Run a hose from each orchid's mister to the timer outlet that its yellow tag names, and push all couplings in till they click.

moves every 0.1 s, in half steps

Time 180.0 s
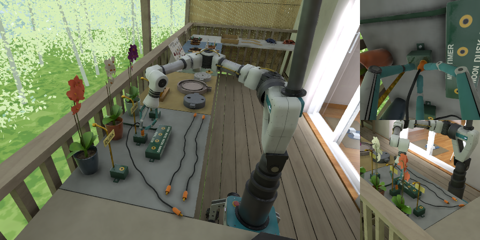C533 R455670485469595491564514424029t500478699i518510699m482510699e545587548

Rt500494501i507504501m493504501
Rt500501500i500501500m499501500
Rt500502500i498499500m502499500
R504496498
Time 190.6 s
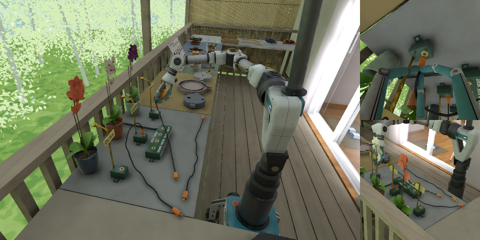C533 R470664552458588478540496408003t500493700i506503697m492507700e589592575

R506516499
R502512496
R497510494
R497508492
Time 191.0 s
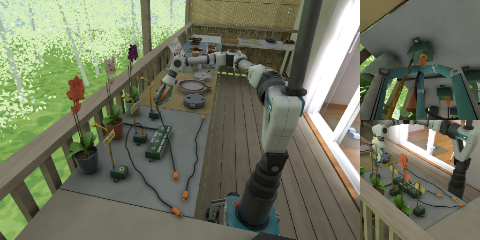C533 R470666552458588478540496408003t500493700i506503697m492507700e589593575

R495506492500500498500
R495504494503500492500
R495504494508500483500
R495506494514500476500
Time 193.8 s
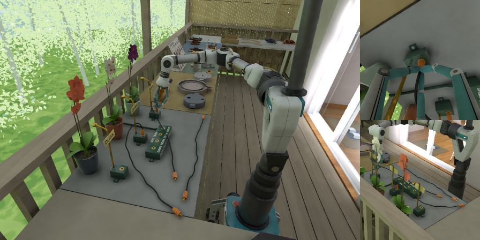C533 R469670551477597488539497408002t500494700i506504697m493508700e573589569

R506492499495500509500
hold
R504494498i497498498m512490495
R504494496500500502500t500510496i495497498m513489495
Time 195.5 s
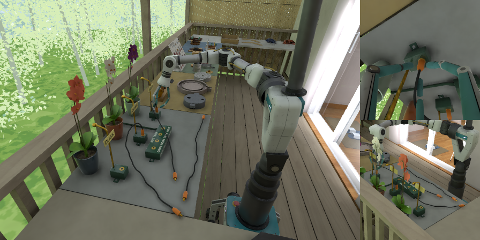C533 R469669551474595486539497408036t500477699i520511699m477513699e577590570

R512482503m499499501e508492503
R523462510m500499501
R533442511500498500500
R545426507498494502500m501499500
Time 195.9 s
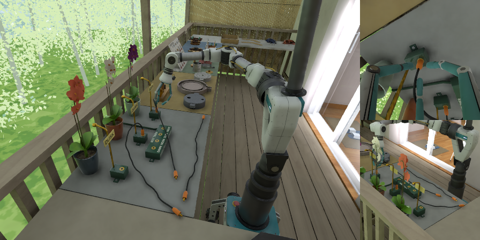C533 R472665553474595486539497408036t500477699i520511699m477513700e580588572

R549422491497486506500
R545432465495474513500m502499499
R535448436492462521500
R525466411491450525500m502500500
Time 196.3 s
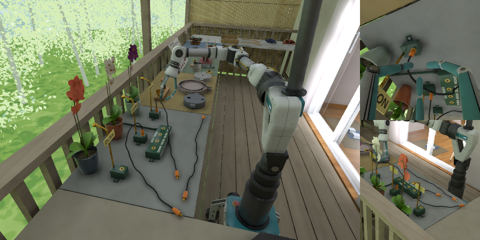C533 R479652546468592478555499416034t500477699i520511699m479511699e590587575

R517478396489444527500
R514484388487442530500
R512486386487442530500e515516505
R512486386487442532500e508520503
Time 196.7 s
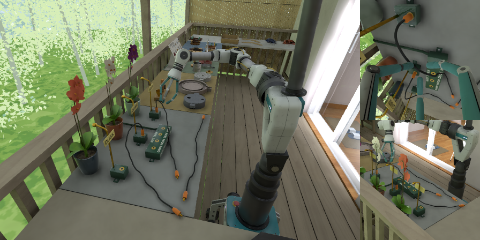C533 R481649526464584460580506440034t500477699i520511699m480512700e594590576

R512486384487442530500e496518500
R510488384487442530500
R510490382487440530500
R509496380487440532500
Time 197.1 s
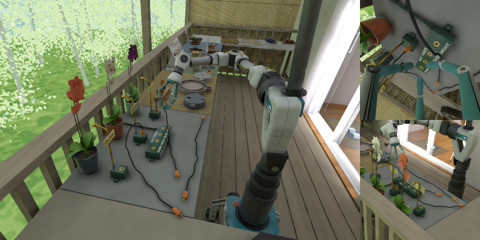C533 R483646504467574441594518471034t500477699i520511699m480512700e592593576

R509502378487440532500
R509508376487442532500
R507510375487442532500e440534480
R507510373485442532500e429536473
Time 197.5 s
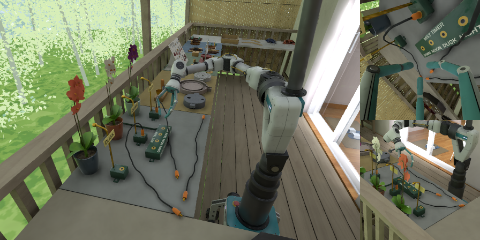C533 R485647482478564426594535503034t500477699i520511699m480512700e584599573

R507510373487440532500
R506510371487442532500
R506510371487442532500
R506510371487442530500
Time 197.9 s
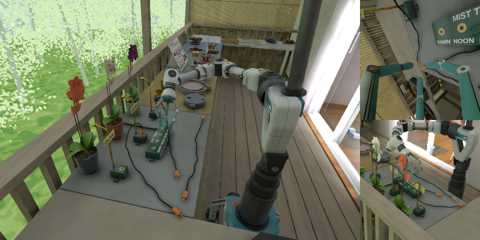C533 R487649462494556418581551528034t500477699i520511699m480512700e569606567

R504512371487442530500
R504512369487442532500e401542422
R506516369487442532500e400538410
R506520369487442532500
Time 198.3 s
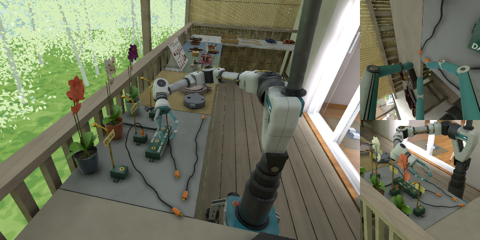C533 R489651436517550415553568551034t500477699i520511699m480512700e551613553

R506526369487442532500
R504530369487442532500
R506532369489442531500
R506530369489442531500
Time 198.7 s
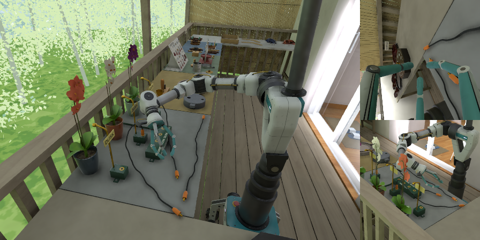C533 R491657414538549421519579558034t500477699i520511699m480512700e534620531

R506530367489442531500e429510341
R506530367489444531500e438504330
R506532371489444531500e451498322
R509536380489446529500e469500320
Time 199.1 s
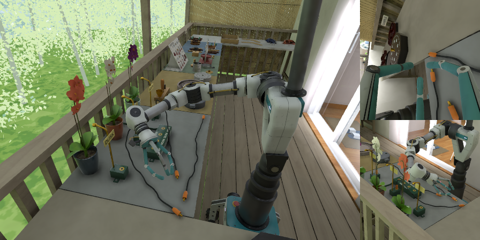C533 R493662394553551432488584554034t500477699i520511699m480512700e523621502

R513544394489452527500e482502329
R515554418490458523500
R518560442494466519500
R518562464496474515500
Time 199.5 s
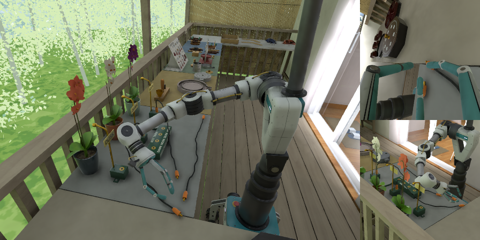C533 R496673378563556446461583540034t500477699i520511699m480512700e521622474

R518556478497480512500
R515544486497486508500
R511528493499492506500
R506514497
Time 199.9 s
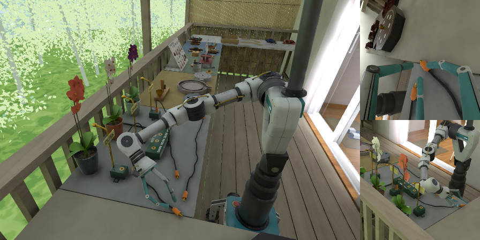C533 R498680376565558450455582535034t500477699i520511699m480512700e523625466

hold
hold
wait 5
R504506500t500504500i496498500m504497500
R504514500
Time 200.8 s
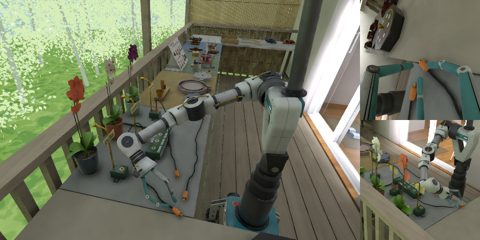C533 R498681376564558450454581536032t500478699i520511699m481511700e523625466

R506528497t500504500i496498500m504498500
R506534497t500504499i495497498m505497498
R506534497t500501500i499500500m501500500
R504526498t500503499i495497499m505497498
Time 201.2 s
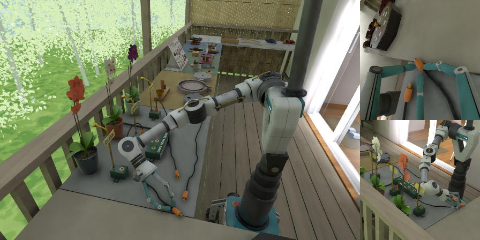C533 R499687376564558450454581535020t500483699i514508698m486508699e525628463

R502518498t500500501i500500501m500500501
R504512498t500503501i497499501m503498501
R504508500t500503501i498499501m502499501
R504506502t500505500i497499500m504499500
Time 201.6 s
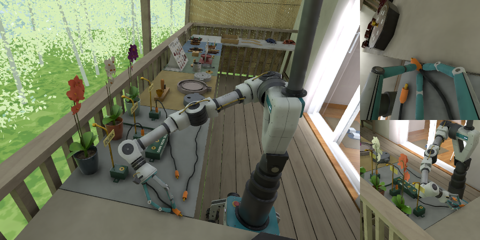C533 R498689376564558450454581535014t500485700i512506699m488505699e526629461

Rt500505500i496499500m504499500
R502504500t500506499i496499500m504499500
Rt500507499i496499500m504499500
Rt500507499i496499500m505499500
